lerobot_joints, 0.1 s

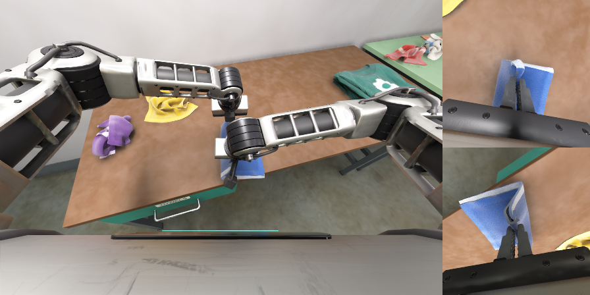R joints 69 25 -97 125 -134 90 102, 341 -35 921, 34 4 -94, 0 100 4, 7. L joints 82 9 -102 83 -117 68 82, 502 -34 921, 34 -7 -94, -1 -100 7, 5. Torso joints 481. Base. Head 0 58. Camera 109 0 1339, 53 0 -85, 0 -100 0
{"right_j1.pos": 69.1, "right_j2.pos": 24.8, "right_j3.pos": -96.5, "right_j4.pos": 124.8, "right_j5.pos": -134.3, "right_j6.pos": 90.3, "right_j7.pos": 102.2, "right_grip.pos": 6, "left_j1.pos": 81.8, "left_j2.pos": 8.5, "left_j3.pos": -101.9, "left_j4.pos": 82.9, "left_j5.pos": -116.6, "left_j6.pos": 68.3, "left_j7.pos": 82.4, "left_grip.pos": 5, "t1.pos": 480.6, "forward.pos": 0.0, "left.pos": 0.0, "turn_left.pos": 0.0, "pan.pos": 0.0, "tilt.pos": 57.9}

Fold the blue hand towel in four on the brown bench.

{"right_j1.pos": 67.5, "right_j2.pos": 33.4, "right_j3.pos": -97.5, "right_j4.pos": 128.8, "right_j5.pos": -137.6, "right_j6.pos": 84.9, "right_j7.pos": 99.9, "right_grip.pos": 6, "left_j1.pos": 80.3, "left_j2.pos": 1.5, "left_j3.pos": -102.1, "left_j4.pos": 75.6, "left_j5.pos": -116.7, "left_j6.pos": 69.2, "left_j7.pos": 82.0, "left_grip.pos": 0, "t1.pos": 480.6, "forward.pos": -0.1, "left.pos": 0.0, "turn_left.pos": 0.0, "pan.pos": -0.1, "tilt.pos": 57.9}
